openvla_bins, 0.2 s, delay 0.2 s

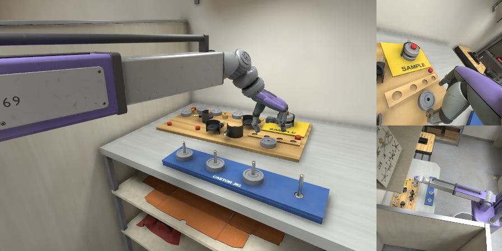R 255 9 693, 6 92 38, 99 -2 -12, 37, tips 15 9 122, 15 86 123, 6 36 87, -9 31 78, -18 32 70. Base. Camera 365, -7 -92 -39

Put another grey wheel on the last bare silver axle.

128 138 132 128 128 128 102 128 128 128 128 128 128 128 128 128 128 128 128 128 128 128 128 128 128
